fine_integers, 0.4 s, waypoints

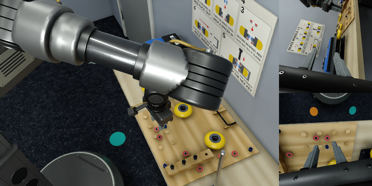R 271 -429 817, 8 11 -99, 44 89 13, 36. L 410 -40 882, 13 -99 0, 0 0 -100, 46. Camera -185 -747 1605, 52 43 -74, 51 -85 -13
27112,-42944,81686,7113,30006,1944,3562,40955,-3971,88227,-1416,21562,-21571,4581

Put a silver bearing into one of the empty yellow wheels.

25247,-44621,79412,7721,29588,2181,3562,40983,-3980,88215,-1424,21563,-21570,4581
